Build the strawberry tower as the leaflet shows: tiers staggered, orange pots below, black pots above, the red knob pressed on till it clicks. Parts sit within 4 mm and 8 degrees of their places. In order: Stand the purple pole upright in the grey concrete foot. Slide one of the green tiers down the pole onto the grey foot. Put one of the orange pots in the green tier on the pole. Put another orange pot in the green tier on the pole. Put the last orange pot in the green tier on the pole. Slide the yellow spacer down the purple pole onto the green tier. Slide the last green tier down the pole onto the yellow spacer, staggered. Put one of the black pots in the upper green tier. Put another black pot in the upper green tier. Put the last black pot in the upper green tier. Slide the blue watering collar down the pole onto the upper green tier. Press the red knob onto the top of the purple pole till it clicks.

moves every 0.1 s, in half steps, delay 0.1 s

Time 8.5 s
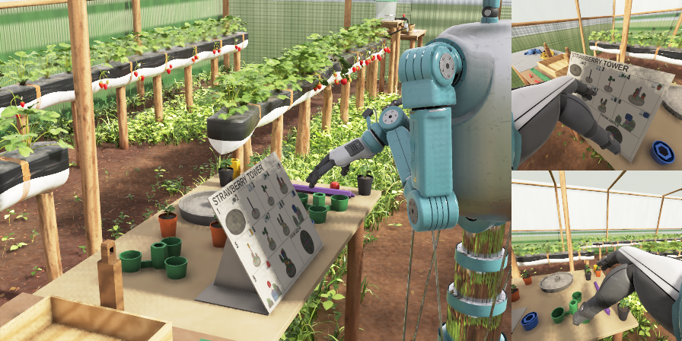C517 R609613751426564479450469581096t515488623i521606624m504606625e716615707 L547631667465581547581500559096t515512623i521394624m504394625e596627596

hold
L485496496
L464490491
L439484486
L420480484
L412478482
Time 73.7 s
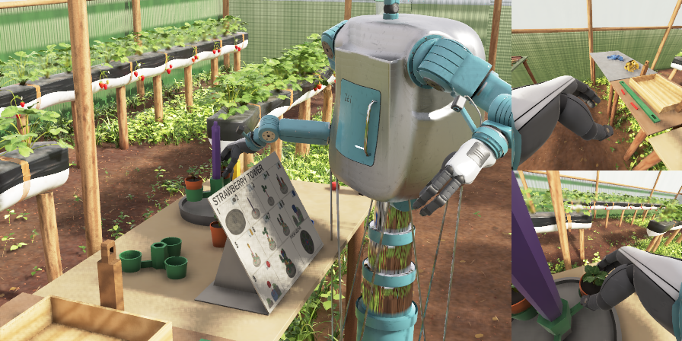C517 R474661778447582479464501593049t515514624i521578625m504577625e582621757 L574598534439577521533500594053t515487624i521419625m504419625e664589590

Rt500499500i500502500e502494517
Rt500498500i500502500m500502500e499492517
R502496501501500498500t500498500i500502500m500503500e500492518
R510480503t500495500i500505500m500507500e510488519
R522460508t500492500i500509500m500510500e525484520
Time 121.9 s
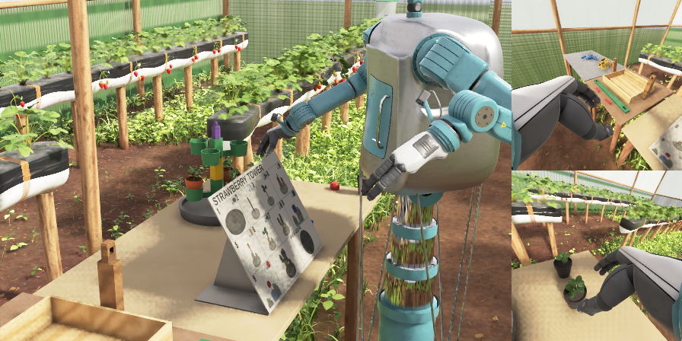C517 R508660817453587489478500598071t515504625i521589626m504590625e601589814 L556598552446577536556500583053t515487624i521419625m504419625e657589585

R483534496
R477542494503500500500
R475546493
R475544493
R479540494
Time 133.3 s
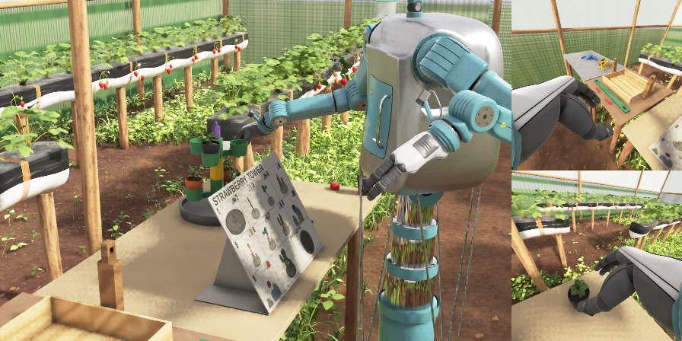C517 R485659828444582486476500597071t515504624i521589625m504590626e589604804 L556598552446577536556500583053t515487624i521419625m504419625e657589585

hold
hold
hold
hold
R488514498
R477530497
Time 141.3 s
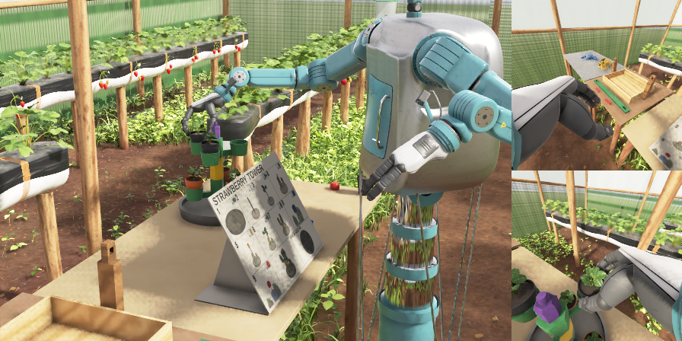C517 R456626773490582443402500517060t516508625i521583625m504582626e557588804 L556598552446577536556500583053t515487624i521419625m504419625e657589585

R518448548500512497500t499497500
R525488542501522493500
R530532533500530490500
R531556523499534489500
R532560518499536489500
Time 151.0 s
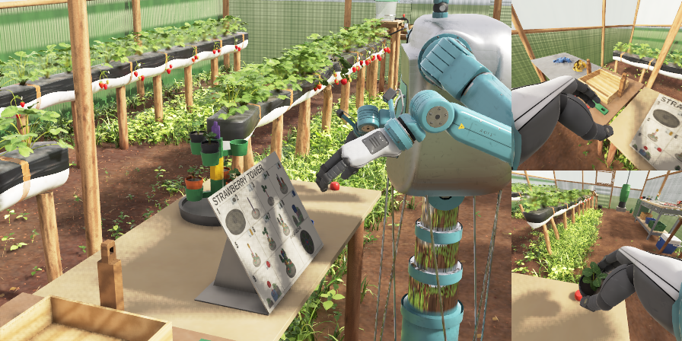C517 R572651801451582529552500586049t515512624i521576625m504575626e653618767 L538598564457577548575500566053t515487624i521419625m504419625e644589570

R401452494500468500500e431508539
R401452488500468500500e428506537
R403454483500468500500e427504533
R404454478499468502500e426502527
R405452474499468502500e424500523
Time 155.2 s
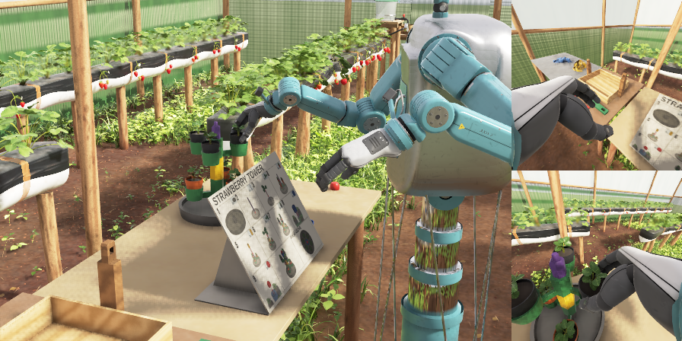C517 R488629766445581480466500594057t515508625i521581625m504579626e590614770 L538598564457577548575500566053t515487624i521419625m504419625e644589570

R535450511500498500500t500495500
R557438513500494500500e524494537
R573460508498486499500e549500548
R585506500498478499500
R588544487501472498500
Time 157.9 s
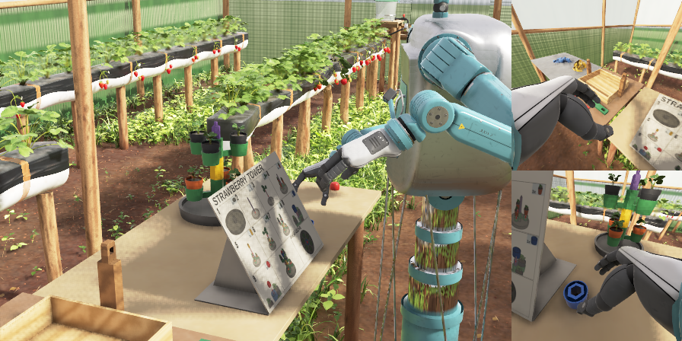C517 R540667723478582447408501539074t515502625i521591625m504591626e636619778 L538598564457577548575500566053t515487624i521419625m504419625e644589570

R488542474
R488544474
R489542476
R491538477499500502500
R491530480
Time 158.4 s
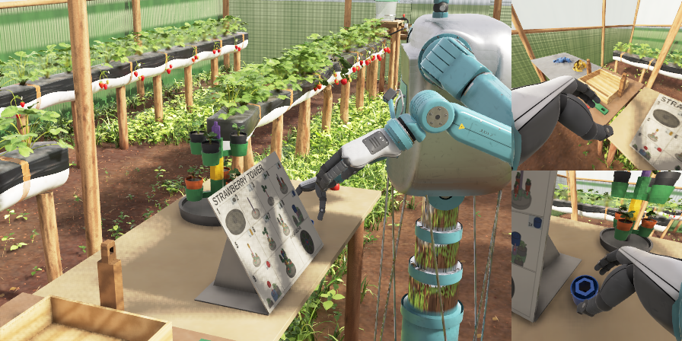C517 R537678717477582447408500539074t515502625i521591625m504591626e632624767 L538598564457577548575500566053t515487624i521419625m504419625e644589570

R493524484
R496514492
hold
hold
hold
hold
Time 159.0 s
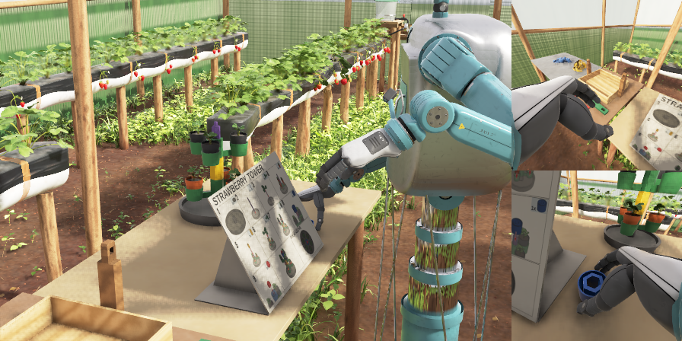C517 R536683714477582447408499539074t515502625i521591625m504591626e631625764 L538598564457577548575500566053t515487624i521419625m504419625e644589570

hold
Rt500501500i500498500m500498500
Rt500504500i500495500m500495500
hold
Rt500504500i500495500m500495500
Rt500503500i500495500m500495500
Rt500503500i500495500m500495500
Rt500503500i500495500m500494500
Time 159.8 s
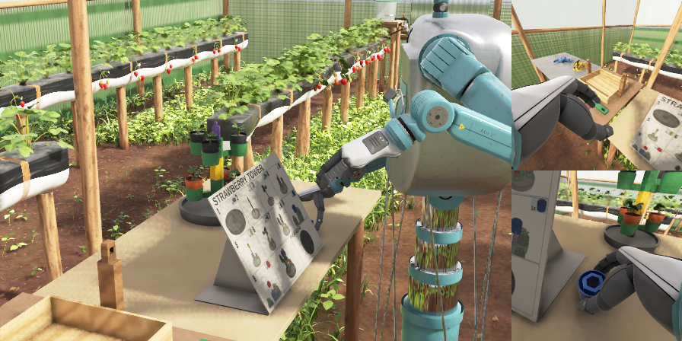C517 R536683714477582447408500539061t515507625i521583625m504584626e632625764 L538598564457577548575500566053t515487624i521419625m504419625e644589570

Rt500504500i500495500m500494499
Rt500504500i500495500m500494499
Rt500499500i500495500m500494500
Rt500503500i500498500m500499500
Rt500510499i500497499m500499499
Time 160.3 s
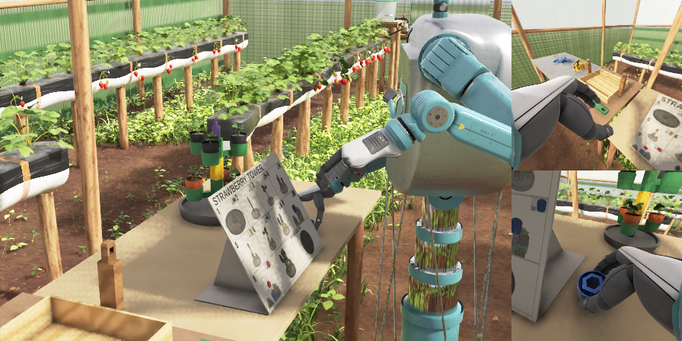C517 R536683714477582447408500539054t515508625i521577626m504577626e632625764 L538598564457577548575500566053t515487624i521419625m504419625e644589570

Rt501516499i500495499m500498499
Ri500493499
R500496500t501514499i500490499m500493499
R500476500
R500450500500502500500
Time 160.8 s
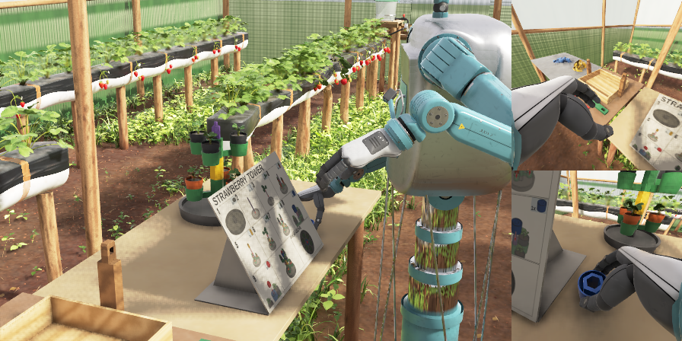C517 R536682714477582447408500539051t515511624i521577625m504578625e632625764 L538598564457577548575500566053t515487624i521419625m504419625e644589570

R493424505500506500500e502496517
R487408513500512500500e497496516
R477404525500518500500
R465406536500522500500
R459410541500524500500
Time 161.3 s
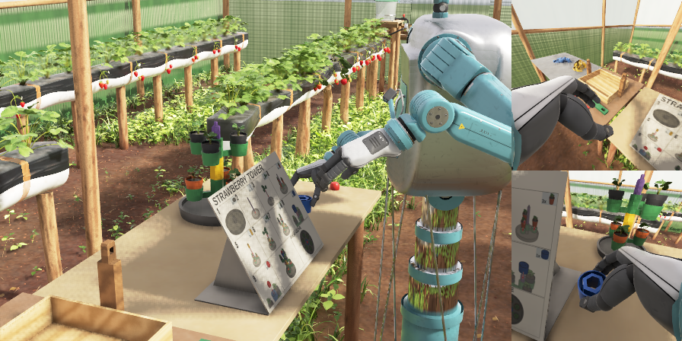C517 R533662717472582449412500547051t515511624i521577625m504577625e632624767 L538598564457577548575500566053t515487624i521419625m504419625e644589570

R456412544500524500500
R456412544500526500500e449504492
R456412544500526500500
R456412544502524501500
R457410543500524500500
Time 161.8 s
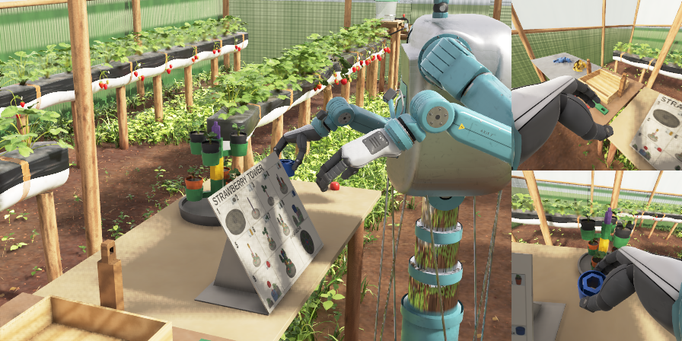C517 R521638729462582457425500566051t515511624i521577625m504577625e620625764 L538598564457577548575500566053t515487624i521419625m504419625e644589570

R456412544500524500500
R455414546500524500500
R451420550501524498500e412472500
R447424552501524498500e411460517
R442432558502526501500e417454525
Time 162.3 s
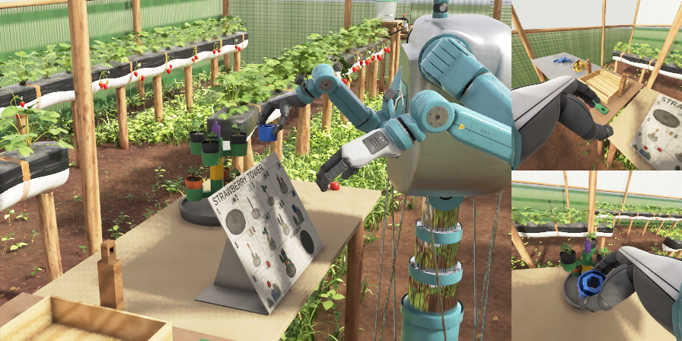C517 R507613743453582468443500582051t515511624i521577625m504577625e594619762 L538598564457577548575500566053t515487624i521419625m504419625e644589570

R438442563502526501500e426456517
R437456565502524501500e438460509
R439470561500520500500e449464505
R452484549500516500500e466472503
R468492533502512501500
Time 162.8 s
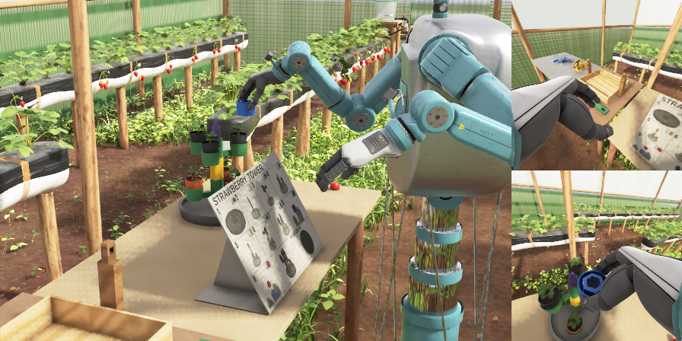C517 R492601759447582478461500592051t515511624i521577625m504577625e580610765 L538598564457577548575500566053t515487624i521419625m504419625e644589570

R485498516
hold
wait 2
R500500500
hold
hold
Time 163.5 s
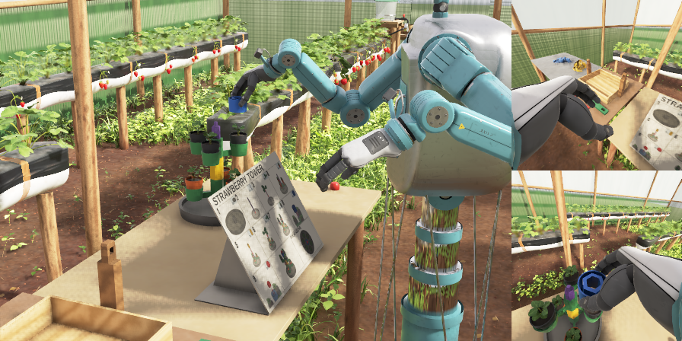C517 R488600763446582481466499594051t515511624i521577625m504577625e577607765 L538598564457577548575500566053t515487624i521419625m504419625e644589570

R478504495
R456508490498500499500e476480501
R443510487e469470506
R441514490e468466507
R446520490499498502500e475470505
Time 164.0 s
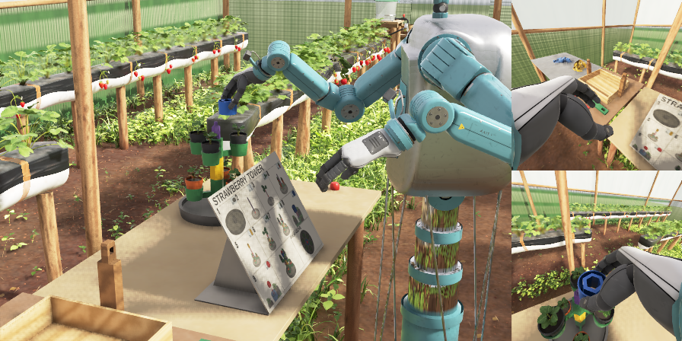C517 R478602761446582481466500594051t515511624i521577625m504577625e573604765 L538598564457577548575500566053t515487624i521419625m504419625e644589570

R457526493e483480499
R475530495
R491530498500500500500
R498520499
hold
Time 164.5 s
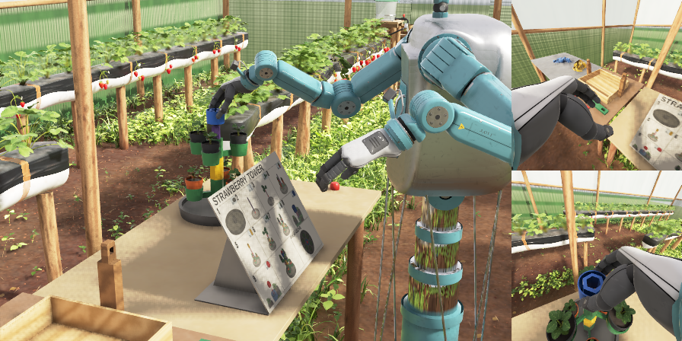C517 R470610760446582480465500594051t515511624i521577625m504577625e570600765 L538598564457577548575500566053t515487624i521419625m504419625e644589570

hold
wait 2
R502502501
R502506501
R500508500
R500508500
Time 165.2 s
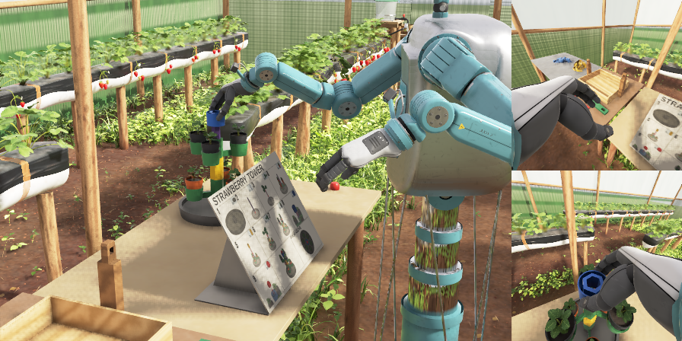C517 R471611760446582480465500594051t515511624i521577625m504577625e570601765 L538598564457577548575500566053t515487624i521419625m504419625e644589570

R500508500
R500508500
R500508500
R500508500
R500506500
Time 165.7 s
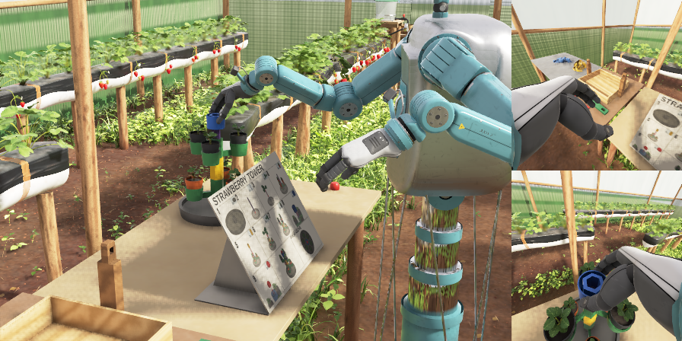C517 R471613760446582480465500594051t515511624i521577625m504577625e571601764 L538598564457577548575500566053t515487624i521419625m504419625e644589570

hold
hold
hold
R498516499
R498530499
R501530498
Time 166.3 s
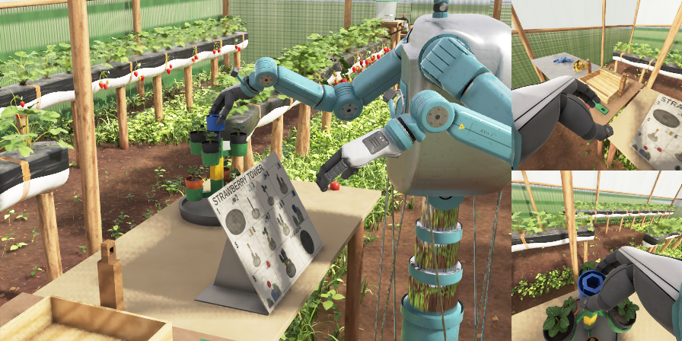C517 R470615760446582480465500594051t515511624i521577625m504577625e571602764 L538598564457577548575500566053t515487624i521419625m504419625e644589570

R501522498
R500518500
R500516500
hold
hold
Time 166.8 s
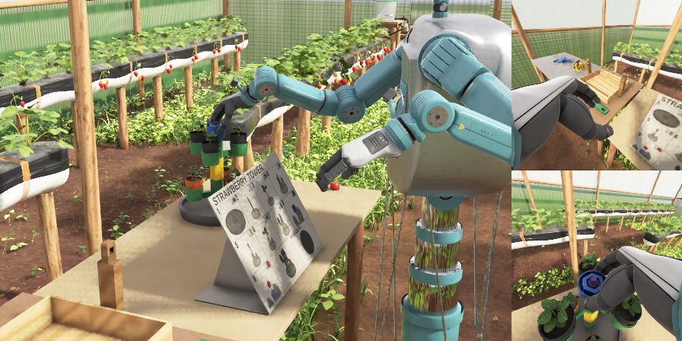C517 R470621760446582480465500594051t515511624i521577625m504577625e573604763 L538598564457577548575500566053t515487624i521419625m504419625e644589570

hold
Rt500507499i499495499m500497499
R500500500499500502500t500501500i500499500m500499500
Rt500499500i500501500m500501500
R500500500498500499500t500499500i500502500m500502500
Rt500499500i500503500m500503500
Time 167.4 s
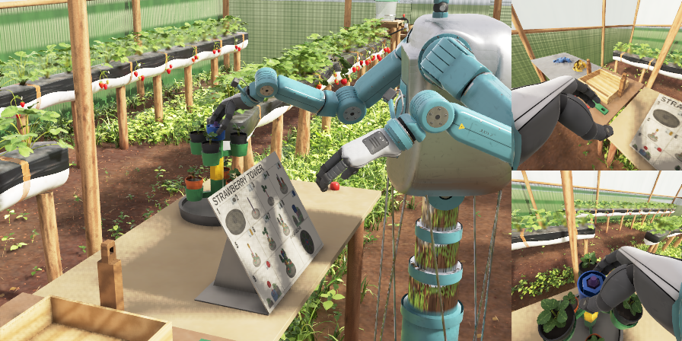C517 R471621760446582479465501594055t515508624i521578625m504578626e573604763 L538598564457577548575500566053t515487624i521419625m504419625e644589570

R500500500500500500500t500498500i500503500m500503500
Rt500493500i500510500m500510500
R502498501t500495500
R510480503t500498500
R522460511
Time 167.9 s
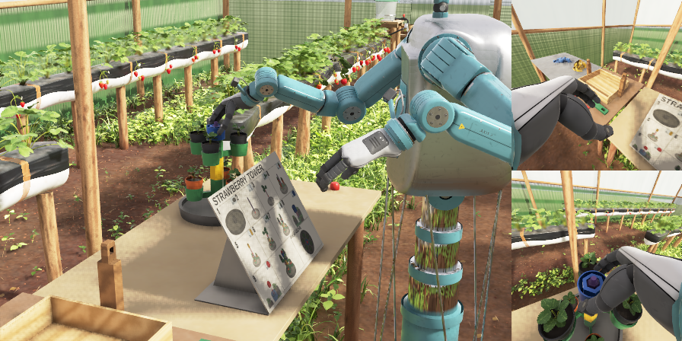C517 R471621760446582479465501594070t515503624i521588625m504588626e573604764 L538598564457577548575500566053t515487624i521419625m504419625e644589570

R536440519501502498500t500501500e506494528
R546432532500506497500e506492533
R548446555500512497500e511494537
R549468576499518494500
R546486589499520494500
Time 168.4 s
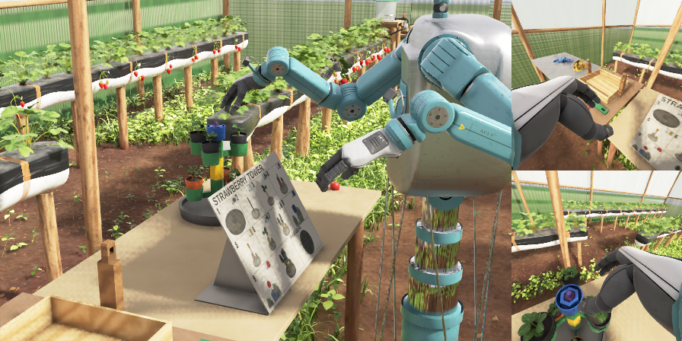C517 R482606770446583483471501596070t515504624i521589625m504589625e576603771 L538598564457576548575500566053t515487624i521419625m504419625e644589570

R545498594499520494500
R550510590499518494500
R557516585499518494500e544506541
R565528572499520494500e552512537
R573538560499520494500
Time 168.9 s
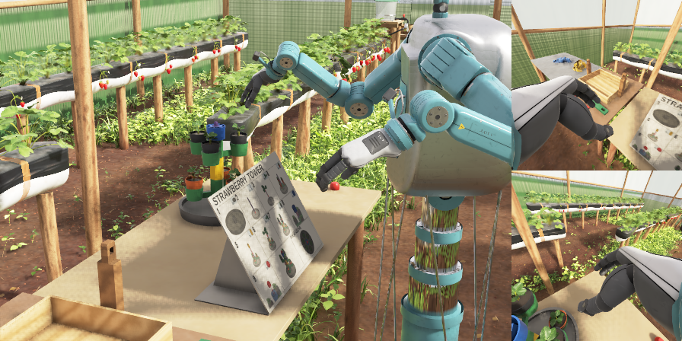C517 R496608794448585492489503599070t515504624i521589625m504589625e584604781 L538598564457577548575500566053t515487624i521419625m504419625e644589570

R578548546499520494500
R581554533499520494500
R583558522499520494500
R583562516499520494500
R582564510501520493500e572522497
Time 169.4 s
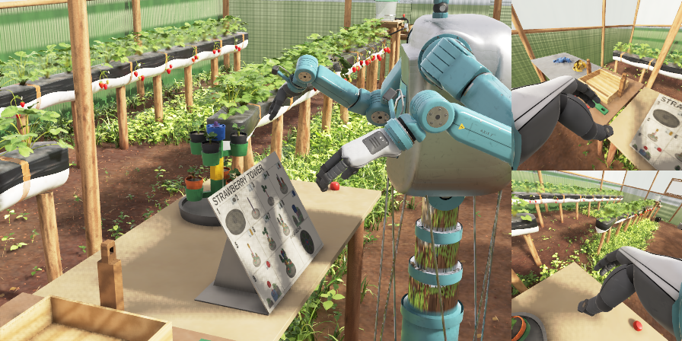C517 R518622804451587500507504600070t515504624i521589625m504589625e602611785 L538598564457577548575500566053t515487624i521419625m504419625e644589570

R582564508501520493500e572518494
R582564508499520494500e573518490
R582566508499520494500e571516486
R582566508499520494500e571512483
R582564508499520494500e569508482
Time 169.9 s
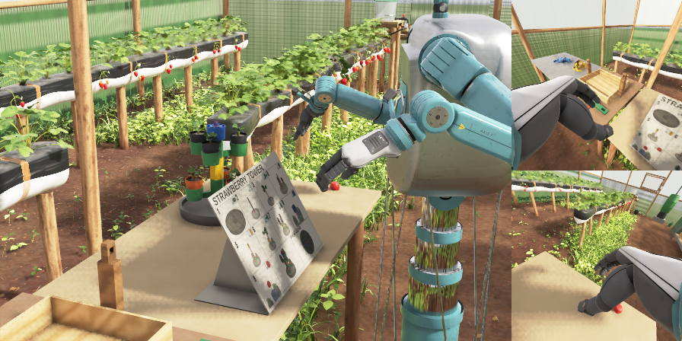C517 R542641807457590510528503596070t515504624i521589625m504589625e626617782 L538598564457577548575500566053t515487624i521419625m504419625e644589570

R582564508499520494500
R580564506499520494500
R580564506499518494500
R582564508499518494500e559496479
R577560507499518494500e552494481
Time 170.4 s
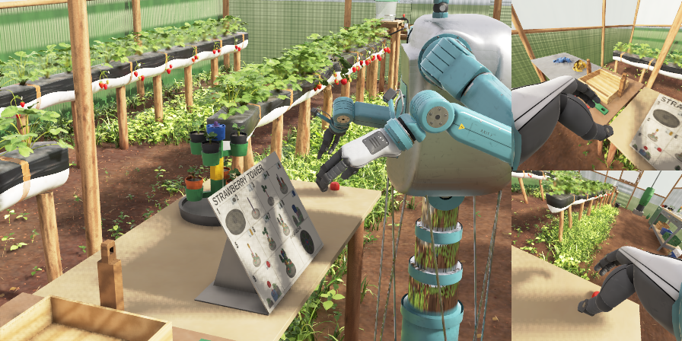C517 R562657809463592515543502590070t515504624i521589625m504589625e641618777 L538598564457577548575500566053t515487624i521419625m504419625e644589570

R569554507499518494500e542496480
R553542505501514496500
R536528504500508497500
R517514501
R504504501500502500500
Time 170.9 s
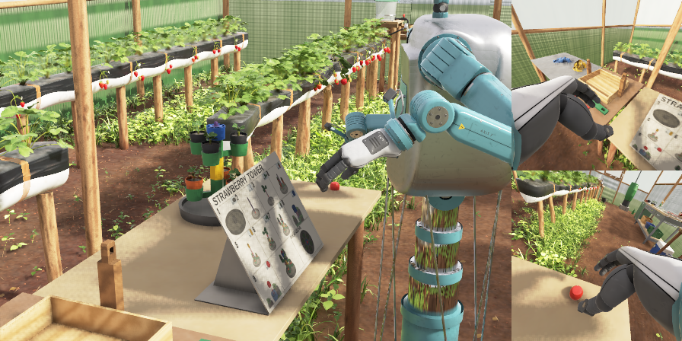C517 R577668810468593519553501585070t515504624i521589625m504589625e651617772 L538598564457577548575500566053t515487624i521419625m504419625e644589570

R500500500
hold
hold
R493518505t500506500i500494500m500494500
R487536510t500511500i500489500m500489500
R483546512501500498500t500504500i500498500m500499500
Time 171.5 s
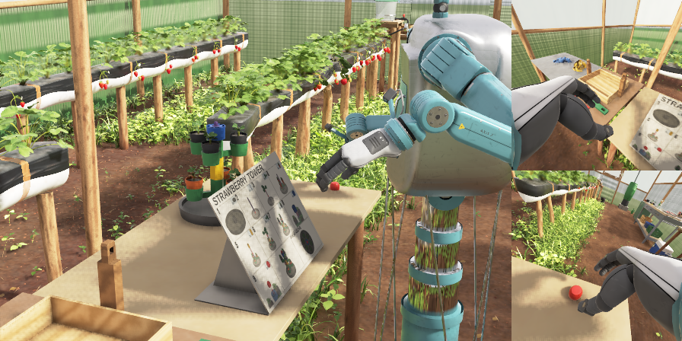C517 R577670811468593520554501584067t515505624i521588625m504588626e651617772 L538598564457577548575500566053t515487624i521419625m504419625e644589570

R483548512i500499500m500499500
R484546510t500503500i500497500m500496500e475506503
R485542509m500497500
R488534508t500501500i500499500m500498500
R491526505t500501500i500499500m500499500
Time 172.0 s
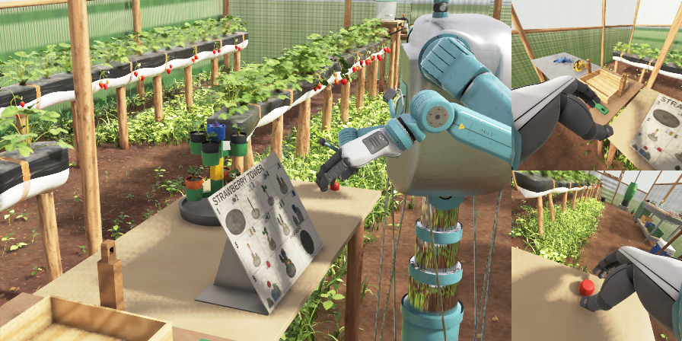C517 R573682814469593520554500584052t515513624i521580625m504580626e643620771 L538598564457577548575500566053t515487624i521419625m504419625e644588570

R496514502t500506499i500496499m500497499
Rt500502500i500499500m500498500
Rt500503500i500498500m500498500
R500500500t500499500i500501500m500501500
Rt500499500m500501500
Ri500501500
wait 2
Rt500505500i500495500m500495500
hold
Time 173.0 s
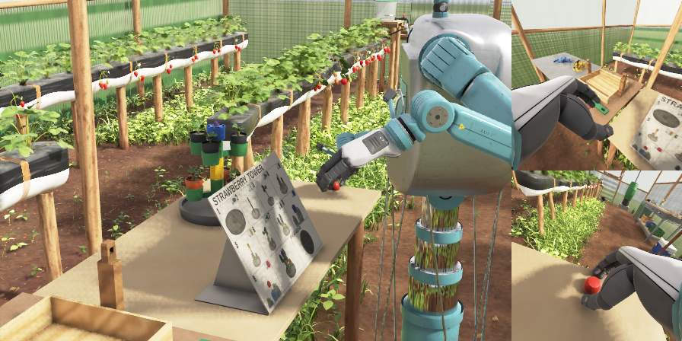C517 R571686815469593520554500584048t515516624i521578625m504579625e641621771 L538598564457577548575500566053t515487624i521419625m504419625e644589570

Ri500495500m500495500
Rt500504500i500496500m500495500
Ri500496500m500495500
Rt500504500i500496500m500495500
Rt500504500i500496500m500495500
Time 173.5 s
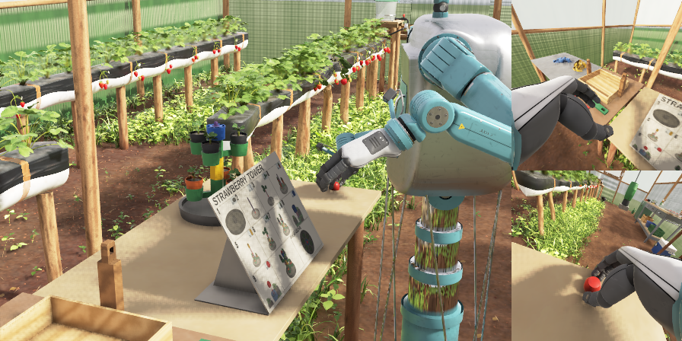C517 R571686815469593520554500584034t515522624i521571625m504570625e641621771 L538598564457577548575500566053t515487624i521419625m504419625e644589570

Rt500504500i500496500m500495500
Rt500501500i499500500m500499500
Rt500506499i500498499m500499499
Rt501511497i500495498m500497498
Rt501514497i500492498m500496498
